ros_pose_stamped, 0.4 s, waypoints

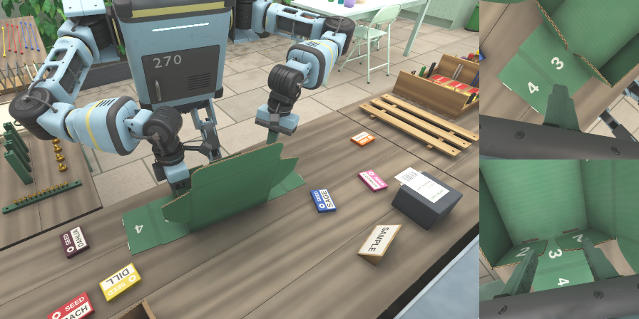R 531 -144 85, 8 0 -100, 99 8 8, 63. L 481 148 110, 6 -17 -98, -80 -60 5, 0. Base. Camera 1037 -188 634, -69 29 -66, 39 92 0
right_pose: {position: {x: 0.5307, y: -0.1438, z: 0.0846}, orientation: {x: 0.678, y: 0.734, z: 0.029, w: 0.030}}
right_gripper: {position: 0.0629}
left_pose: {position: {x: 0.4810, y: 0.1484, z: 0.1104}, orientation: {x: 0.893, y: -0.442, z: 0.067, w: 0.062}}
left_gripper: {position: 0.0000}
base: {forward: 0.0000, left: 0.0000, turn_left: 0.000}

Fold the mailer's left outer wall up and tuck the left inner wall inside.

right_pose: {position: {x: 0.5296, y: -0.1448, z: 0.0707}, orientation: {x: 0.679, y: 0.734, z: 0.020, w: 0.021}}
right_gripper: {position: 0.0640}
left_pose: {position: {x: 0.4868, y: 0.2049, z: 0.0860}, orientation: {x: 0.981, y: -0.191, z: 0.033, w: 0.031}}
left_gripper: {position: 0.0005}
